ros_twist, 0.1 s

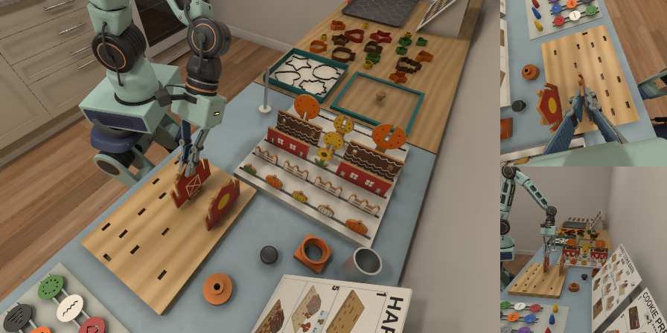R 300 -271 136, -18 -43 -88, -93 38 0, 7. Base. Camera 518 -594 609, -13 60 -79, 98 21 0

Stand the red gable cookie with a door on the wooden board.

twist: {linear: {x: 0.003, y: 0.004, z: -0.023}, angular: {x: 0.00, y: 0.00, z: 0.00}}
gripper: {position: 0.007}
cmd_vel: {linear: {x: 0.000, y: 0.000}, angular: {z: 0.00}}
